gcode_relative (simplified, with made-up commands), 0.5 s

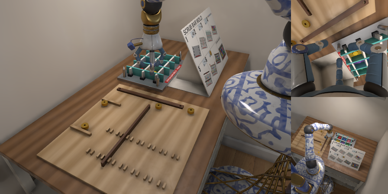R 528 8 116, 1 1 -100, 56 -83 -1, 54, tips 0 -41 143, 27 16 133, -28 16 134. Base. Camera 170 684 522, 40 -70 -59, -87 -48 -2

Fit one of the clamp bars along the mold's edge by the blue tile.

G91 G1 X-12.8 Y37.3 Z-21.1 A0.1 B0.1 C-20.6 S43.9
M100 (thumb) 0.0 4.5 -3.4
M100 (index) -2.6 -1.5 -0.4
M100 (middle) 2.7 -1.6 -1.0
